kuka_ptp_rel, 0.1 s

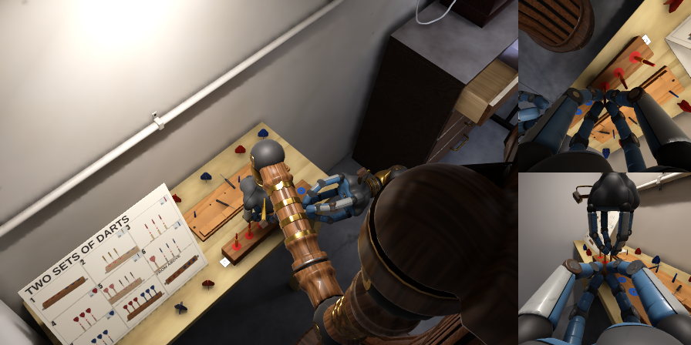R joints -53 -24 36 73 127 -62 5, 443 -77 110, 42 91 -2, 64 -31 -71, 15, tips 0 -17 179, 17 0 179, 0 17 179, -17 0 179. L joints -43 4 19 97 -1 -100 -68, 519 37 115, 0 0 -100, 3 100 0, 13, tips 0 16 179, 16 0 179, 0 -17 179, -16 0 179. Torso joints 712. Base. Camera 46 575 1431, 37 -40 -84, -70 -71 3

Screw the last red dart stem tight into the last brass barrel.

R: GRIP(15.3)
L: GRIP(11.2)
L: SET_thumb({thumb_x 0.0, thumb_y -1.5, thumb_z 0.0})
L: SET_index({index_x -1.6, index_y 0.0, index_z -0.5})
L: SET_middle({middle_x 0.5, middle_y 2.4, middle_z 0.1})
L: SET_ring({ring_x 1.4, ring_y 0.0, ring_z 0.0})
